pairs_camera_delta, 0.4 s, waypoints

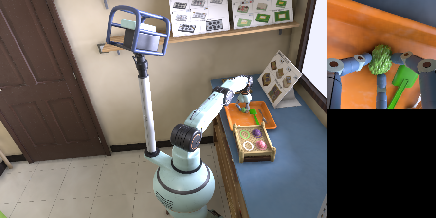R 599 2 1853, 17 78 61, 95 5 -32, 38, tips 0 -27 147, 23 14 146, -23 13 146. Base. Camera 1181, -14 -80 -58

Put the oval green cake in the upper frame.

position x=-4 y=-23 z=-16 grip=-16 thumb thumb_x=+0 thumb_y=+3 thumb_z=-1 index index_x=-3 index_y=-2 index_z=-1 middle middle_x=+3 middle_y=-2 middle_z=-1 | base forward=+0 left=+0 turn_left=+0.0
